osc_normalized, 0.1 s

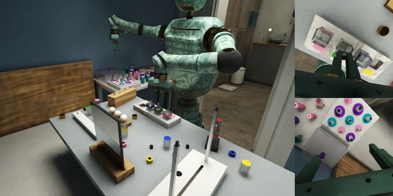R 377 -465 1056, -1 0 -100, 42 91 0, 110. L 400 202 897, 0 0 -100, 51 -86 0, 11. Base. Camera 854 868 1275, -46 -79 -41, -87 49 2

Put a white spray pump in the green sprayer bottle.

[0.000, 0.000, 0.000, 0.000, 0.000, 0.000, -1.00, 0.000, 0.000, 0.000, 0.000, 0.000, 0.000, 1.00, 0.000, 0.000, 0.000]
